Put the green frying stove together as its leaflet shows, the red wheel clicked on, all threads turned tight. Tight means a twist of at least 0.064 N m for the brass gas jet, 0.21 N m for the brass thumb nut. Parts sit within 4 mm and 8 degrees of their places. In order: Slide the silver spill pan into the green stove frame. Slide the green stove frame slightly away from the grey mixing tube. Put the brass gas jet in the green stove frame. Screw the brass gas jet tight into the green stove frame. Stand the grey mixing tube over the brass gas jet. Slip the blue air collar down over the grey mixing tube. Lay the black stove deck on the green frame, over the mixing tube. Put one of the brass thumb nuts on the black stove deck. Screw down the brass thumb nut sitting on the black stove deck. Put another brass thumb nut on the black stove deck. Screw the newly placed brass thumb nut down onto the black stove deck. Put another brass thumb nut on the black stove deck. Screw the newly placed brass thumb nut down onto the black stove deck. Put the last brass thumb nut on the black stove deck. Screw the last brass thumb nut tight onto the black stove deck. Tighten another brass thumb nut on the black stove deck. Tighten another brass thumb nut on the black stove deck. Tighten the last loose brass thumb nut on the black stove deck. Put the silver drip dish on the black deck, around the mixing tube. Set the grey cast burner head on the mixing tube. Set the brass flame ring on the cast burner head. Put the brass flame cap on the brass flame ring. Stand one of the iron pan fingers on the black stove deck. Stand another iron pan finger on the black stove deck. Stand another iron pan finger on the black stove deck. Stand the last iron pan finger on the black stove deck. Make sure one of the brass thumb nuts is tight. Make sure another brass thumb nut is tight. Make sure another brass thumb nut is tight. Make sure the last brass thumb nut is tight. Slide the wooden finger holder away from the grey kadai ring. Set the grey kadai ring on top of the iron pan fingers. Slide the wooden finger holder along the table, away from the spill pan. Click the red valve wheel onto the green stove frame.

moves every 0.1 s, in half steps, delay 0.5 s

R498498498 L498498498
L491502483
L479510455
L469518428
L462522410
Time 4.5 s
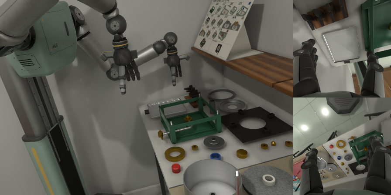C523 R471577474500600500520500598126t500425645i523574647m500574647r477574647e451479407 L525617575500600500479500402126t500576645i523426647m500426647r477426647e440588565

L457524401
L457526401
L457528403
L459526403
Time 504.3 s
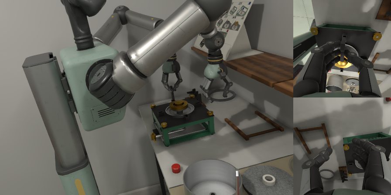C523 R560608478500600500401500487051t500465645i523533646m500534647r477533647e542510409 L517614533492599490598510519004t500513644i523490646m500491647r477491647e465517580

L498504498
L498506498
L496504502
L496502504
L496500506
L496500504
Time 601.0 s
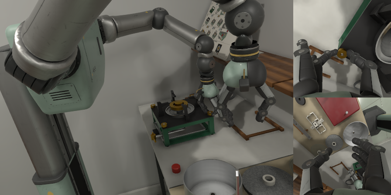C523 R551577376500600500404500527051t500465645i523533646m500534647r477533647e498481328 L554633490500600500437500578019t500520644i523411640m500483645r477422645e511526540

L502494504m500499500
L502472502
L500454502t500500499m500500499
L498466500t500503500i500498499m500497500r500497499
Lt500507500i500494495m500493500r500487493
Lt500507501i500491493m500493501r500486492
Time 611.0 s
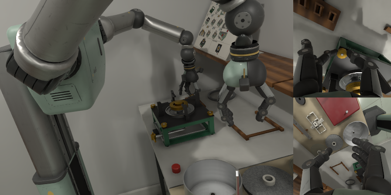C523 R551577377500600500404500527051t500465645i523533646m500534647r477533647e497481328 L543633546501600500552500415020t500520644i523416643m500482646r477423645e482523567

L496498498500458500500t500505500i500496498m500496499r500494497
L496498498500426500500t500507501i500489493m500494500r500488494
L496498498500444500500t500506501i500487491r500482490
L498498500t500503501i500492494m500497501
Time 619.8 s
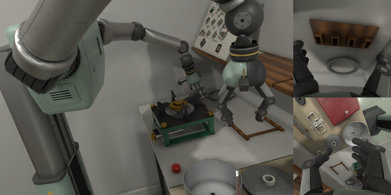C523 R551577377500600500404500527051t500465645i523533646m500534647r477533647e498481328 L556650583520598503478502597126t500595632i523407634m500407634r477407634e479539567

L498498498
hold
L496504500
L492512501
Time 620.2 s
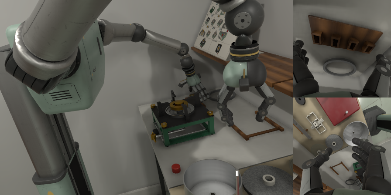C523 R551577376500600500404500527051t500465645i523533646m500534647r477533647e498481328 L556652583521598503471503596126t500595632i523407634m500407634r477407634e479540567

L492522501
L496528500
L498520498
L500506496
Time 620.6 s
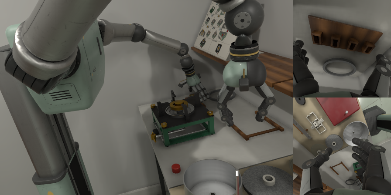C523 R551577377500600500404500527051t500465645i523533646m500534647r477533647e498481328 L556652583521598503471503596126t500595632i523407634m500407634r477407634e479541567

hold
hold
Lt500498502i500503502m500503502r500503502
Lt500494505i500506505m500507505r500507505
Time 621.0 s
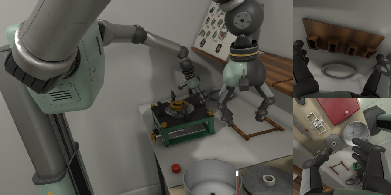C523 R551577377500600500404500527051t500465645i523533646m500534647r477533647e498481328 L555658584521598503471503596126t500595632i523407634m500407634r477407634e480544565

Lt500491507i500509507m500510507r500510507
Lt500489508i500511507m500512508r500512508
Lt500493505i500505503m500506505r500505504
Lt500499500i500502501m500498499r500505503
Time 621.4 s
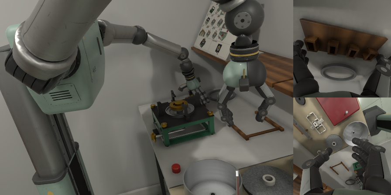C523 R551577376500600500404500527051t500465645i523533646m500534647r477533647e498481328 L555658584521598503471503596126t500595632i523407634m500407634r477407634e480544565

Lt500496502i500505502m500500499r500500499
Lt500492504i500509504m500503501r500502501
Lt500487507i500511505m500507503r500504501
Lt500484508i500512506m500507504r500505503
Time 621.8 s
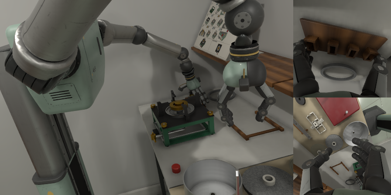C523 R551577376500600500404500527051t500465645i523533646m500534647r477533647e498481328 L555658584521598503471503596126t500589637i523412639m500417641r477418642e480544565

Lr500505502
Lt500486507i500513507m500502501
Li500515508
Lt500488506i500516508
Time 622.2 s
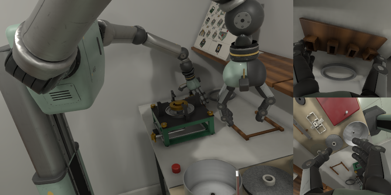C523 R551577377500600500404500527051t500465645i523533646m500534647r477533647e498481328 L555658584521598503471503596126t500588637i523412638m500418641r477419642e480544565

hold
L492500497
L480500495498500502500i500517508m500499500
L464500494498500504500
L452500495498500506500
L446500496498500506500i500518509
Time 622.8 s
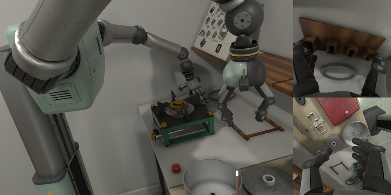C523 R551577377500600500404500527051t500465645i523533646m500534647r477533647e498481328 L555658584521598503471503596126t500586639i523411638m500421643r477424644e480544565

L443500494498500506500
L443500494498500506500
L444500496498500506500t500489506i500520509
L443500494498500506500
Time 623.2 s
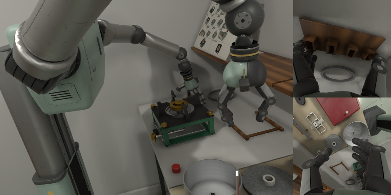C523 R551578376500600500404500527051t500465645i523533646m500534647r477533647e498481328 L549658583518598503471502596126t500585639i523411638m500420643r477424644e476542568

L443500494499500508500
L443502494499500508500
L444502496498500506500i500519508m500499499
L448502496498500506500
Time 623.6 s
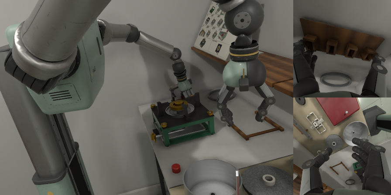C523 R551577376500600500404500527051t500465645i523533646m500534647r477533647e498481328 L537658582513599502471502596126t500586639i523411638m500420643r477424644e469540572

L458502495498500506500
L470500496
L484500497
hold
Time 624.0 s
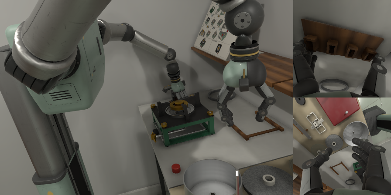C523 R551577376500600500404500527051t500465645i523533646m500534647r477533647e498481328 L527658581509600501471501596126t500586639i523412638m500420643r477424644e464538573

L496500498
Li500519509
Lt500493504i500511506
Lt500499501i500502501
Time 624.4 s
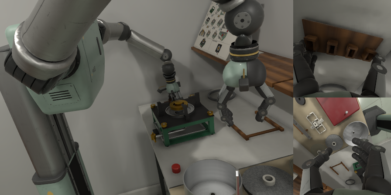C523 R551577376500600500404500527051t500465645i523533646m500534647r477533647e498481328 L520658580506600501471501596126t500587638i523412638m500420642r477424644e460537575

Lt500501500i500500499
Lt500501499i500500499m500499499r500499500
Li500500499m500498499r500498500
Lt500500499i500499500m500498499r500498500
Lt500504497i500496498m500494497r500496499
Lt500508493i500492495m500490493r500492495
Lt500509492i500492494m500488492r500488492
Lt500505496i500495497m500492495r500487491
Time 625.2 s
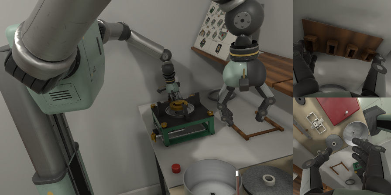C523 R551577377500600500404500527051t500465645i523533646m500534647r477533647e498481328 L519659580505600501471501596126t500589637i523410636m500419642r477424644e459536575

Lt500502499i500499500r500489493
Li500501501m500499499r500494496
Lt500499501i500503502
Li500504502
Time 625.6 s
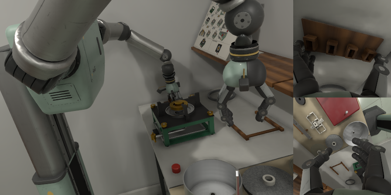C523 R551577377500600500404500527051t500465645i523533646m500534647r477533647e498481328 L519659580505600500471501596126t500594633i523404632m500410637r477417641e459536575

hold
hold
L498490498
L498468498
L498458498
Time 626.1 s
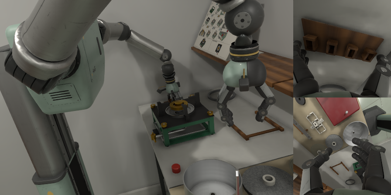C523 R551577377500600500404500527051t500465645i523533646m500534647r477533647e498481328 L519659580506600500471501596126t500595632i523405634m500407634r477406634e459536575

L496474498
L498490498
hold
hold
hold
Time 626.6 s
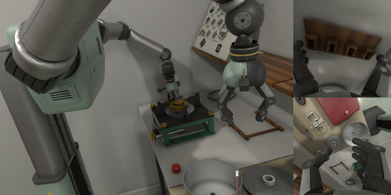C523 R551577377500600500404500527051t500465645i523533646m500534647r477533647e498481328 L519655580506600500471501596126t500595632i523406634m500406634r477406634e457534576

hold
L498498498
hold
hold
